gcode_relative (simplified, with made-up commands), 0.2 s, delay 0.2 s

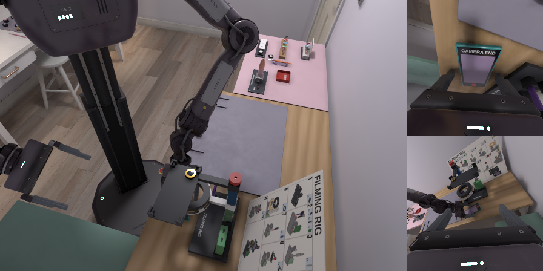R 381 -165 291, 50 71 -50, 60 -70 -39, 110. L 411 86 16, 42 -26 -87, 53 85 0, 95. Base. Camera 807 -78 833, -56 35 -75, 50 86 3

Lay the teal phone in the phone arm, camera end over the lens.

T2 G91 G1 X0.0 Y0.0 Z0.0 A0.0 B0.0 C0.0 S57.3
